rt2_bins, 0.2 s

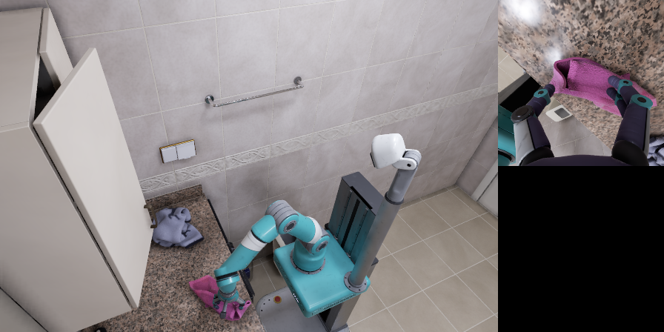R 438 64 948, 0 0 -100, 86 -50 0, 73, tips 0 -44 122, 10 43 123, -10 43 123. Camera 585 581 2155, -29 -67 -68, -92 39 0

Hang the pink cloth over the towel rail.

0 124 124 156 128 128 154 99 128 131 128 128 124 128 128 124 128
